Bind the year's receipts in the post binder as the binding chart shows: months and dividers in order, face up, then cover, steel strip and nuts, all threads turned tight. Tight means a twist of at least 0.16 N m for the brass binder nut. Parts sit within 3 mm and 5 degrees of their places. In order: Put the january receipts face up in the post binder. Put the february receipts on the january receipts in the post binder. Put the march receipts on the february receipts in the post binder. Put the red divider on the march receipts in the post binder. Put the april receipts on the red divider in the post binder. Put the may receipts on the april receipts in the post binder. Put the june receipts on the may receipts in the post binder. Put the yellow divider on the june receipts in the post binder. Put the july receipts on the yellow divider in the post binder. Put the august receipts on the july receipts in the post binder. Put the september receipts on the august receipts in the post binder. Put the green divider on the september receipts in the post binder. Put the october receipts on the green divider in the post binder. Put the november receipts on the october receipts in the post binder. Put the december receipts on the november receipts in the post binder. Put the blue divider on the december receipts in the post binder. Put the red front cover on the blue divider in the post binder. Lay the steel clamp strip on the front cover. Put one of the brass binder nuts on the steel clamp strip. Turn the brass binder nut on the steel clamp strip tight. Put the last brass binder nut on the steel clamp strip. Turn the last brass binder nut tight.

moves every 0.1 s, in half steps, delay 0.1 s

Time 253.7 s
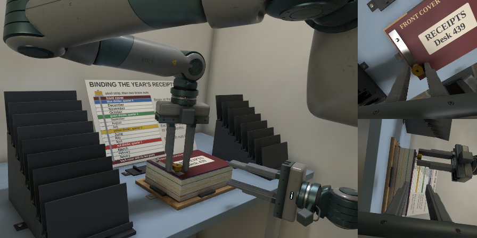C513 R538573434417501556500400501040e679565389 L505575436500600500592500540035e437495387

L501500499501360501500
L500498500501360501500
L501498499500362500500e508536488
L501498499500380500500
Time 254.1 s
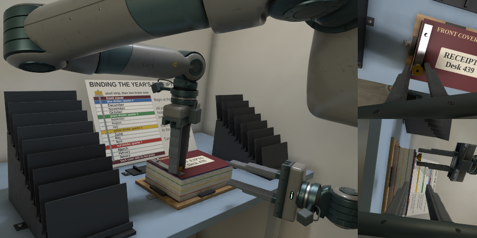C513 R538573434417501556500400501040e679565389 L505575436500600500533499595035e438501384

L501500499500420500500
hold
hold
L503498500
